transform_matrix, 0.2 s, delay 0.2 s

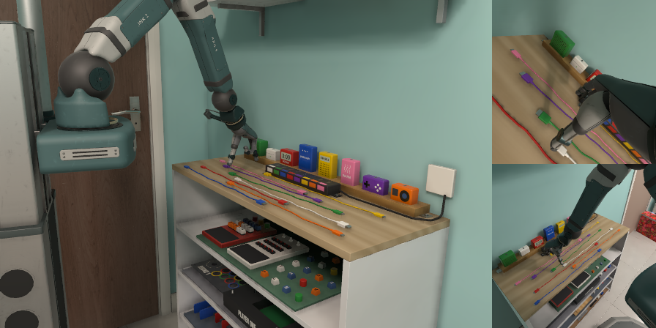R 516 291 53, -6 6 -100, 91 40 -3, 72, tips 15 -12 123, 15 106 124, 6 44 74. Base. Camera 89 -1000 376, 31 92 -24, 95 -32 1
matrix: -0.399 0.915 -0.063 0.516 0.913 0.403 0.063 0.291 0.083 -0.032 -0.996 0.053; gripper: 0.072; thumb: 0.015 -0.012 0.123; index: 0.015 0.106 0.124; middle: 0.006 0.044 0.074
base: 0.000 0.000 0.000

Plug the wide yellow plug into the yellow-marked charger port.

matrix: -0.371 0.927 -0.054 0.526 0.926 0.374 0.051 0.266 0.067 -0.032 -0.997 0.044; index: 0.016 0.106 0.124; middle: 0.006 0.043 0.074
